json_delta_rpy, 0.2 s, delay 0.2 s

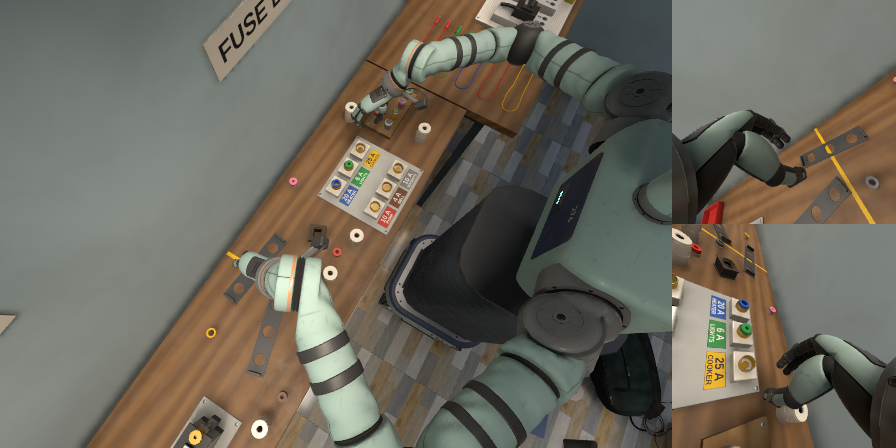R 550 -110 101, 0 0 -100, 71 70 0, 31, tips 13 17 105, 18 61 105, 3 61 106. L 531 376 233, -1 0 -100, -99 -16 1, 39, tips 13 -14 105, 18 -65 106, 4 -66 105. Base. Camera 370 397 860, 14 -27 -95, -86 -51 2

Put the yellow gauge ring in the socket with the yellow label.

{"right": {"position": {"x": 2.8, "y": -47.7, "z": 12.1}, "rotation": {"roll": 0.3, "pitch": -0.2, "yaw": -4.0}}, "left": {"position": {"x": 14.3, "y": 35.1, "z": -30.7}, "rotation": {"roll": 0.2, "pitch": 0.3, "yaw": 3.0}, "grip": 0.44, "thumb": {"thumb_x": 0.0, "thumb_y": 7.4, "thumb_z": 1.0}, "index": {"index_x": 0.0, "index_y": -6.0, "index_z": 1.0}, "middle": {"middle_x": 0.0, "middle_y": -1.8, "middle_z": 1.0}}}
